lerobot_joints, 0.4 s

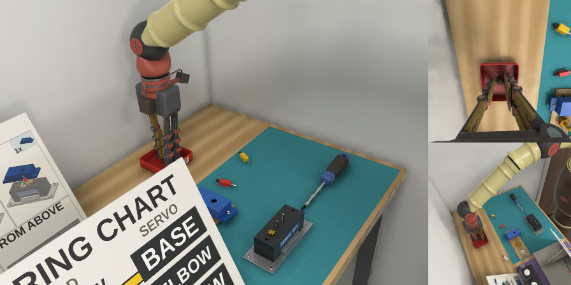R joints 4 66 14 43 0 57 -91, 833 -61 31, -1 1 -100, -100 7 1, 23. Torso joints 269. Camera 238 565 613, 49 -68 -55, -83 -56 -5
{"j1.pos": 4.5, "j2.pos": 66.5, "j3.pos": 14.0, "j4.pos": 42.7, "j5.pos": 0.4, "j6.pos": 57.1, "j7.pos": -90.6, "grip.pos": 18, "t1.pos": 268.8}

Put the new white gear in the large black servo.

{"j1.pos": 4.5, "j2.pos": 66.2, "j3.pos": 14.0, "j4.pos": 42.8, "j5.pos": 0.4, "j6.pos": 57.2, "j7.pos": -90.6, "grip.pos": 20, "t1.pos": 268.8}
